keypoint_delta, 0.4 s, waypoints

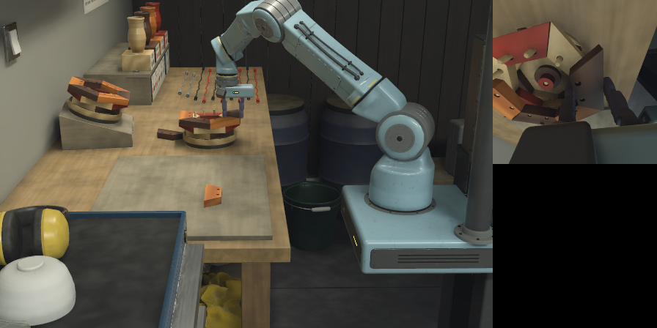R -59 519 1868, -2 100 0, 100 2 7, 37. Camera 603, 0 34 94, 100 0 0

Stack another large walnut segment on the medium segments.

R540500490538500499465499494
